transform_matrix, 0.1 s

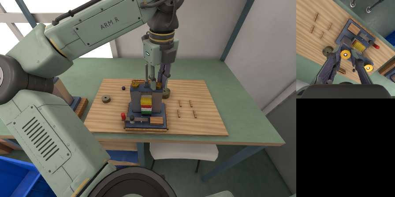R 540 -156 177, 1 0 -100, -26 97 0, 25. Base. Head -17 47. Camera 232 -24 454, 65 -20 -73, -30 -95 0
matrix: -0.965 -0.262 0.005 0.540 -0.262 0.965 -0.001 -0.156 -0.005 -0.003 -1.000 0.177; gripper: 0.025
base: 0.000 0.000 0.000
head: -0.303 0.816

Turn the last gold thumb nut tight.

matrix: -0.967 -0.254 0.006 0.539 -0.254 0.967 -0.002 -0.156 -0.005 -0.003 -1.000 0.178; gripper: 0.036
